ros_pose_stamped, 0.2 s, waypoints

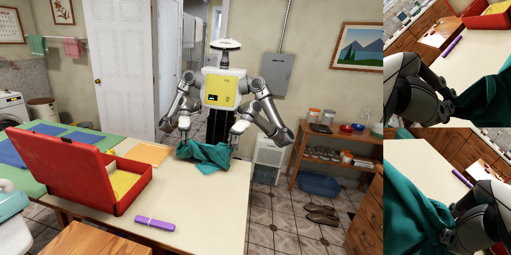R 532 -101 963, 8 2 -100, 97 24 9, 0, tips 19 53 130, 30 63 138, 6 55 138, -11 47 60. L 554 164 1002, 13 -5 -99, -91 38 -14, 0, tips 19 -54 131, 29 -60 137, 5 -42 130, -11 -51 131. Base. Camera 1495 225 1497, -88 -27 -40, -31 95 4
right_pose: {position: {x: 0.5323, y: -0.1013, z: 0.9625}, orientation: {x: 0.614, y: 0.788, z: 0.034, w: 0.027}}
right_gripper: {position: 0.0000}
right_thumb: {thumb_x: 0.0193, thumb_y: 0.0529, thumb_z: 0.1304}
right_index: {index_x: 0.0298, index_y: 0.0633, index_z: 0.1381}
right_middle: {middle_x: 0.0063, middle_y: 0.0551, middle_z: 0.1377}
right_ring: {ring_x: -0.0108, ring_y: 0.0470, ring_z: 0.0601}
left_pose: {position: {x: 0.5536, y: 0.1638, z: 1.0017}, orientation: {x: -0.552, y: 0.831, z: -0.056, w: 0.039}}
left_gripper: {position: 0.0000}
left_thumb: {thumb_x: 0.0193, thumb_y: -0.0535, thumb_z: 0.1312}
left_index: {index_x: 0.0291, index_y: -0.0598, index_z: 0.1373}
left_middle: {middle_x: 0.0052, middle_y: -0.0417, middle_z: 0.1301}
left_ring: {ring_x: -0.0115, ring_y: -0.0513, ring_z: 0.1314}
base: {forward: 0.0000, left: 0.0000, turn_left: 0.000}

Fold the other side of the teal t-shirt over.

right_pose: {position: {x: 0.5404, y: -0.1020, z: 0.9555}, orientation: {x: 0.617, y: 0.786, z: 0.031, w: 0.024}}
right_thumb: {thumb_x: 0.0214, thumb_y: 0.0756, thumb_z: 0.1181}
right_index: {index_x: 0.0193, index_y: 0.0344, index_z: 0.1263}
right_middle: {middle_x: 0.0047, middle_y: 0.0337, middle_z: 0.1245}
left_pose: {position: {x: 0.5593, y: 0.1632, z: 0.9987}, orientation: {x: -0.553, y: 0.831, z: -0.053, w: 0.035}}
left_gripper: {position: 0.0003}
left_thumb: {thumb_x: 0.0218, thumb_y: -0.0785, thumb_z: 0.1175}
left_index: {index_x: 0.0194, index_y: -0.0320, index_z: 0.1249}
left_middle: {middle_x: 0.0057, middle_y: -0.0413, middle_z: 0.1292}
left_ring: {ring_x: -0.0114, ring_y: -0.0522, ring_z: 0.1315}
base: {forward: 0.0005, left: 0.0000, turn_left: 0.000}
